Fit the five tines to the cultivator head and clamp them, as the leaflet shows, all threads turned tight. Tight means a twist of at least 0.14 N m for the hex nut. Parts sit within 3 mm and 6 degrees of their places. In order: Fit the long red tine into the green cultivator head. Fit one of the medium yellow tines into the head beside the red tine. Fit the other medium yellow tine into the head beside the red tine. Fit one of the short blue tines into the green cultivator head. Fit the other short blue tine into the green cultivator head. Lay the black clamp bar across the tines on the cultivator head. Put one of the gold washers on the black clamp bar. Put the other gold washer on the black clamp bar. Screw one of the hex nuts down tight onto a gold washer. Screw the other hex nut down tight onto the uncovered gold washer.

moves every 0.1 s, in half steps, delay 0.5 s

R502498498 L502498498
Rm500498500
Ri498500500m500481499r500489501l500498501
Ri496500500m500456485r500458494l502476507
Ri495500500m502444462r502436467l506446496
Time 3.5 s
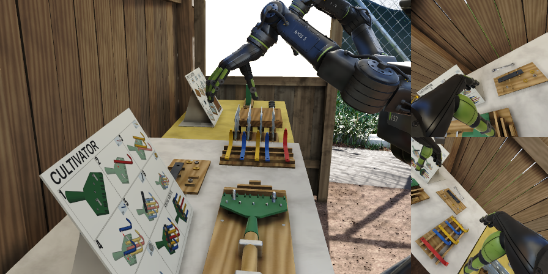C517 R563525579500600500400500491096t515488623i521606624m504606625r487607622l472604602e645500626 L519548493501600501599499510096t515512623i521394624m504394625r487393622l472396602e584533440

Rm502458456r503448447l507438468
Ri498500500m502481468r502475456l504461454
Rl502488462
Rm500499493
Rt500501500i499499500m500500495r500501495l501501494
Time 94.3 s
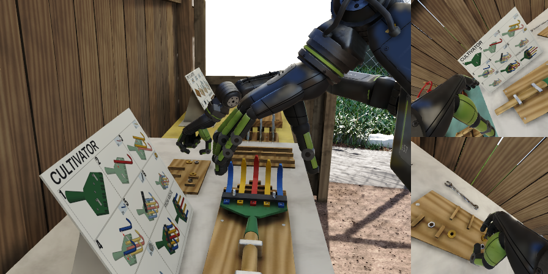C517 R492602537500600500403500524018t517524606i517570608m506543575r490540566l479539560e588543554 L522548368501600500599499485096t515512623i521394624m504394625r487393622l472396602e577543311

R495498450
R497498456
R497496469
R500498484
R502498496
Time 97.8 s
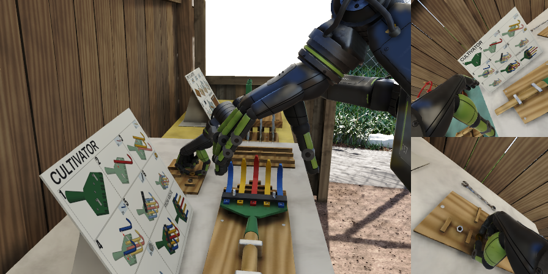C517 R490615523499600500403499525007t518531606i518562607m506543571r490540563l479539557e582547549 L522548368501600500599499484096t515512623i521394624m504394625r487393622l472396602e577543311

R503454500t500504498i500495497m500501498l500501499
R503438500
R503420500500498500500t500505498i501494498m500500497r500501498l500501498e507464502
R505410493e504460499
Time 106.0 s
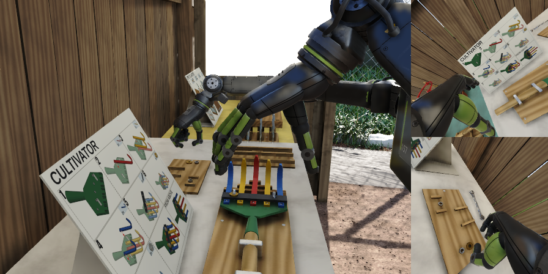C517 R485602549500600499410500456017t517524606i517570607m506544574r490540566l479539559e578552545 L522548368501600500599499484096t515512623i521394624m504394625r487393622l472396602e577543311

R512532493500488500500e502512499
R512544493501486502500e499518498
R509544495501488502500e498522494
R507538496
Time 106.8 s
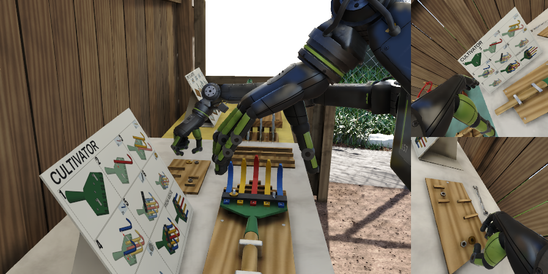C517 R486610549500600500414500449017t517524606i517570607m506544574r490540566l479539559e577556545 L522548368501600500599499484096t515512623i521394624m504394625r487393622l472396602e578543311

Rt500500501
Rt500505501i500496501
hold
Ri501495500
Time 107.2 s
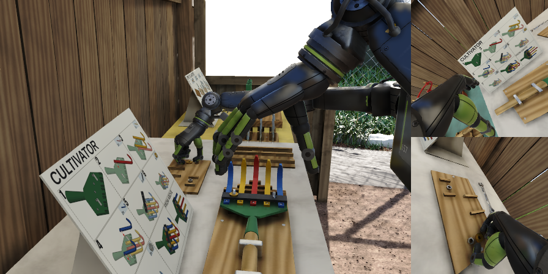C517 R487615549500600500415500448017t517524606i517569607m506544574r490540566l479539559e577558544 L522547368501600500599499485096t515512623i521394624m504394625r487393622l472396602e577543311

Ri501495500
Ri501495500
Rt500502500i500495500
Rt500503500i500495500
Rt501500500i500499500
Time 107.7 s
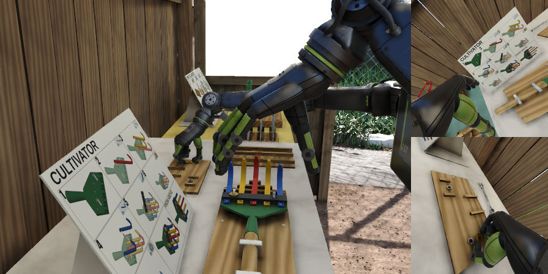C517 R487615549500600500415500448012t517528607i517566608m506543574r490540566l479539559e577558544 L522548368501600500599499485096t515512623i521394624m504394625r487393622l472396602e577543311

Rt501502499i501498499m500500498r500500498l500500499
Rt501503498i501497498m500500497r500500497l500500497
Rt500504498i500496498m500500497l501500497
Rt500503499m500500497r500500497
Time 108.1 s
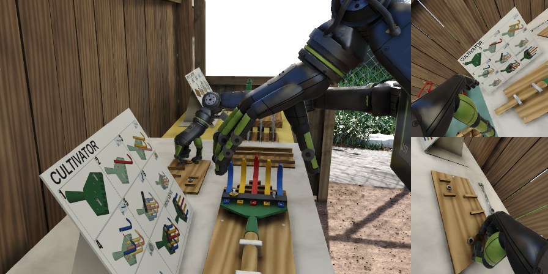C517 R487615549500600500415500448008t517529607i518561608m506543574r490540566l479539559e577558544 L522548368501600500599499484096t515512623i521394624m504394625r487393622l472396602e577543311

Rm500500497r500500497l501501498
hold
Rm500500497r500500497l500500498
R501500502m500500497r500501498l500500498
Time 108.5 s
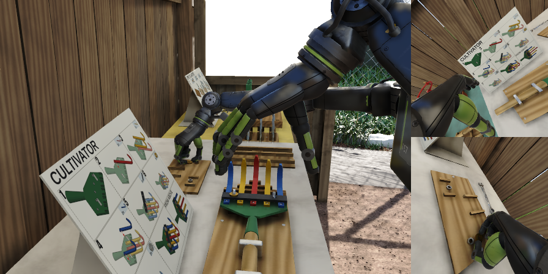C517 R487615549500600500415500448007t518530606i518562607m506544572r490540564l478539558e577558544 L522548368501600500599499484096t515512623i521394624m504394625r487393622l472396602e577543311

R501490502
R503474500
R503452500t500503498i501495498m500501499r499501499l500501499
R503432500
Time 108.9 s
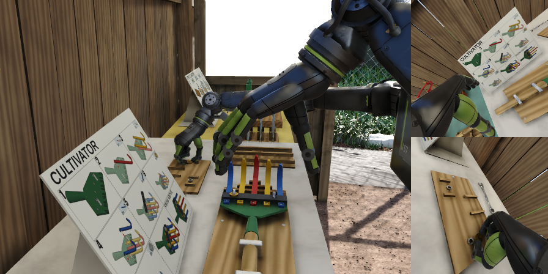C517 R487615549500600500415500448007t518531606i518562607m506544568r490540561l479540555e577558544 L522548368501600500599499484096t515512623i521394624m504394625r487393622l472396602e577543311

R505414496500502500500m500501498r500501498l500501499
R509404490500506500500t499501499i500496499m500500499e516450516 Le498498501
R521416469500510500500m500500501r500500501l500500501e534452532
R535434448500514500500m500499503e552458540
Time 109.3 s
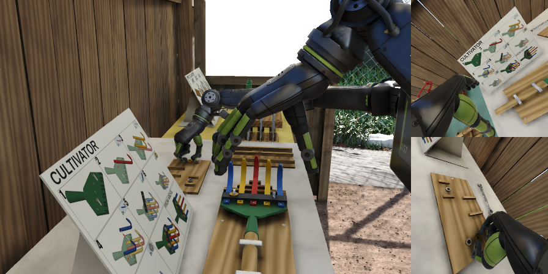C517 R486610549500600500415500448006t518531607i518561607m506544566r490541559l479540553e578555545 L522548368501600500599499484096t515512623i521394624m504394625r487393622l472396602e577543311

R546458428499518498500l501499502e553470539
R553476414499520498500
R557492409499522498500t500502498i501496498
R555498407499524498500t500503498i501495498m500500499r500500499l500500499
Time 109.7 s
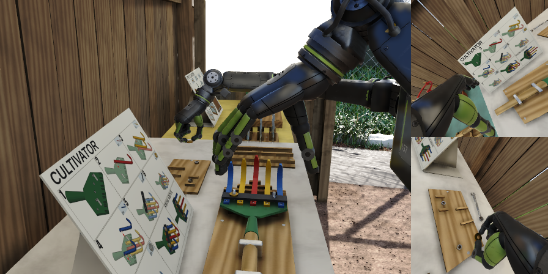C517 R488592546500600500413500451007t517531607i518561608m506544565r490542558l478541553e582546550 L522548368501600500599499485096t515512623i521394624m504394625r487393622l472396602e577543311

R555498407499524498500m500501498
R555498407499524498500t500504498i501494497r500501498l500501498
R557498406499526498500m500501498r500501498e499478496
R557498409500526500500m500500498r500501498l500501498e488476489
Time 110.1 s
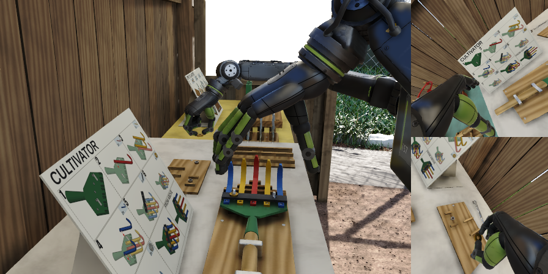C517 R497586531500600500407500463006t517531607i518561608m506544567r490542560l479540554e591541556 L522547368501600500599499484096t515512623i521394624m504394625r487393622l472396602e577543311

R557500409500524500500m500500498r500501498e477476482
R555500410499524498500e465478474
R555498410499524498500
R555498410499522498500
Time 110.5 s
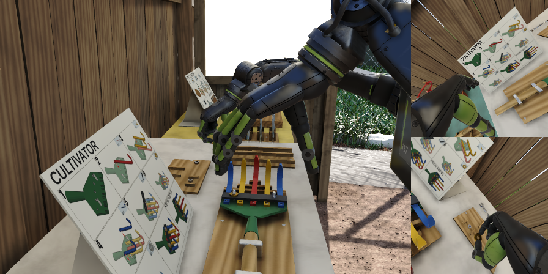C517 R509586511500600500402500480006t517531607i518561608m506545565r490542558l478541553e597538558 L522548368501600500599499484096t515512623i521394624m504394625r487393622l472396602e577543311

R557498409499520498500
R557498409499518498500
R555500413500514500500
R555506416e443476425
